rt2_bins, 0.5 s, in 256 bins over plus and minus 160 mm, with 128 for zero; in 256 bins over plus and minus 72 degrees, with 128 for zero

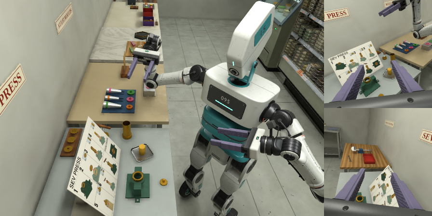R 419 -319 506, 81 50 -29, 53 -85 2, 67. L 360 116 424, 28 -91 -30, -96 -28 -4, 70. Base. Camera 999 428 1103, -55 -54 -63, -73 68 5

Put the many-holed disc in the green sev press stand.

0 181 61 76 125 135 108 122 152 54 73 133 130 127 117 128 128 128
